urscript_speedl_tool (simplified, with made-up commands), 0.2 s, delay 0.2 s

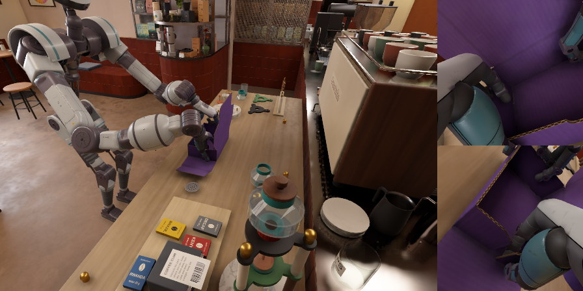R -49 670 868, 16 97 -18, 34 11 93, 26, tips 17 52 151, 29 68 151, 1 129 150. L -43 641 1091, 6 100 4, -99 6 12, 53, tips 20 -6 153, 24 -103 155, 9 -55 89. Base. Camera 693, 1 57 82, 100 -1 0

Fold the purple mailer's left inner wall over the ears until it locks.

right: speedl(in_tool([0.000, 0.000, 0.000, 0.00, 0.00, 0.00]), a=5)
right: rq_move(231)
right: set_thumb([0.000, 0.000, 0.000])
right: set_index([0.000, 0.000, 0.000])
right: set_middle([0.000, 0.000, 0.000])
left: speedl(in_tool([0.001, -0.003, -0.058, 0.03, -0.11, 0.22]), a=5)
left: rq_move(151)
left: set_thumb([0.000, 0.000, 0.000])
left: set_index([0.000, 0.000, 0.000])
left: set_middle([0.000, 0.000, 0.000])
set_base([-0.001, 0.001, 0.00])
